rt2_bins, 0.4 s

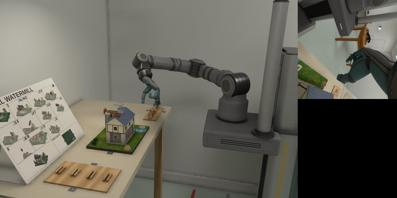R 426 134 168, 15 59 -80, -98 22 -3, 28, tips 13 12 105, 13 69 106, 5 37 62. Base. Camera 116 1315 566, 24 -92 -30, -97 -26 1

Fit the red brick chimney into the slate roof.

0 162 101 119 128 128 70 187 128 125 128 128 126 128 128 128 128 128 128 128
